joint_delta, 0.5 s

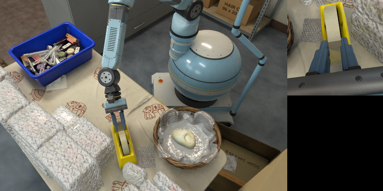R joints -36 49 28 93 62 22 68, 522 747 116, -21 73 -64, 96 28 0, 24. Camera 427 1258 1003, -1 -61 -79, -100 0 1

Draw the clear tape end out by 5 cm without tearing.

R381452335474380577691498
